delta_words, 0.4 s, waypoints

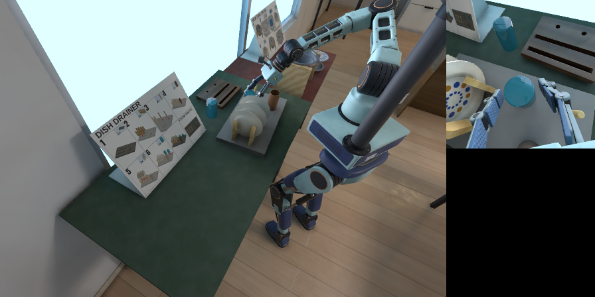R 165 703 928, -56 82 -9, -17 -1 98, 75. Base. Camera 796, 3 77 64, 100 -4 0

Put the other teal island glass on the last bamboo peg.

R right 1 up 18 away 1 tipaway 0 open 1 B500500500
